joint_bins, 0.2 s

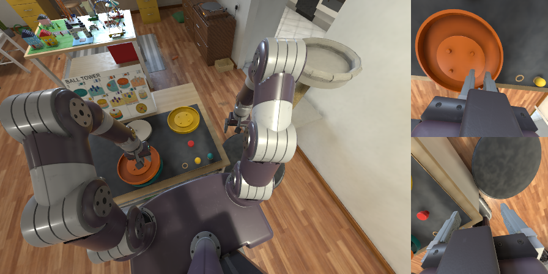R joints 24 18 22 118 0 22 0, 344 -317 921, 0 0 -100, -41 -91 0, 94. L joints -6 16 32 115 1 18 0, 357 158 897, 0 0 -100, -7 -100 1, 23. Torso joints 711. Base. Camera 4 -25 1570, 48 -17 -86, -34 -94 0

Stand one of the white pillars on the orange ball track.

128 128 128 128 128 128 128 255 159 133 127 121 128 130 128 70 128 128 128 128
